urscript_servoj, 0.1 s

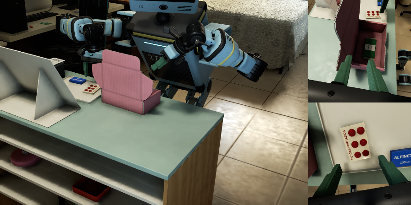R joints 134 42 -85 112 99 -97 60, 480 -175 69, 0 -1 -100, 20 -98 1, 73. L joints 125 53 -59 98 118 -82 -42, 537 186 210, 10 -69 -72, -99 0 -14, 30. Torso joints 257. Base. Camera 1739 851 726, -78 -44 -44, -50 86 3
servoj([2.3468, 0.7331, -1.4891, 1.9595, 1.7359, -1.6986, 1.0427]) # right
rq_move(86) # right
servoj([2.1747, 0.9188, -1.0222, 1.7132, 2.0609, -1.4380, -0.7353]) # left
rq_move(185) # left
set_torso([0.257])
set_base([0.000, 0.000, 0.0000])

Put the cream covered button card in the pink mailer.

servoj([2.3002, 0.7051, -1.5115, 1.9053, 1.6798, -1.6670, 1.0096]) # right
rq_move(95) # right
servoj([2.1734, 0.9173, -1.0232, 1.7105, 2.0602, -1.4379, -0.7371]) # left
